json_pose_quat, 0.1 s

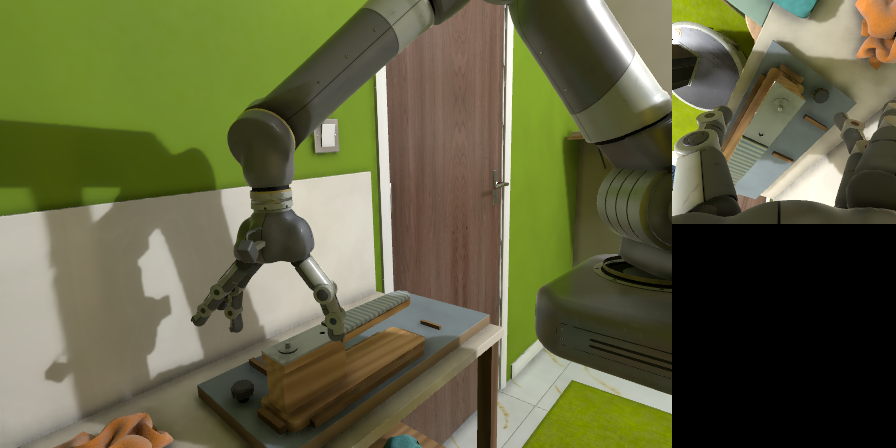R 423 401 173, 1 0 -100, 83 56 0, 142, tips 0 -84 177, 30 125 157, 0 81 178, -30 125 157. Camera -69 685 426, 76 -62 -18, -64 -77 -6
{"arm": {"position": [0.423, 0.401, 0.173], "rotation": [0.003, 0.470, 0.883, 0.000], "gripper": 0.142, "thumb": [0.000, -0.084, 0.177], "index": [0.030, 0.125, 0.157], "middle": [0.000, 0.081, 0.178], "ring": [-0.030, 0.125, 0.157]}}

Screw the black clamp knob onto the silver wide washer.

{"arm": {"position": [0.435, 0.408, 0.178], "rotation": [0.003, 0.388, 0.922, 0.000], "gripper": 0.125, "thumb": [0.000, -0.076, 0.176], "middle": [0.000, 0.070, 0.178]}}
